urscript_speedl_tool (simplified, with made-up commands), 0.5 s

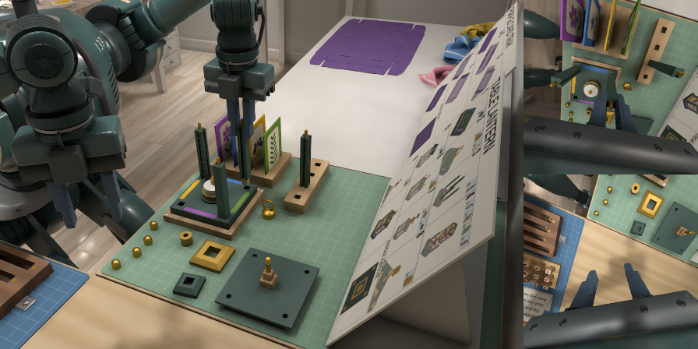R -223 362 443, 0 100 0, 98 0 20, 45. L -48 401 717, 0 100 0, 91 0 -42, 15. Base. Camera 563, -2 57 82, 100 3 0

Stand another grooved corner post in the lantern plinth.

right: speedl(in_tool([0.000, 0.000, 0.000, 0.00, 0.00, 0.00]), a=5)
right: rq_move(150)
left: speedl(in_tool([0.001, 0.001, 0.012, 0.00, 0.00, 0.00]), a=5)
left: rq_move(234)
set_base([0.000, 0.000, 0.000])
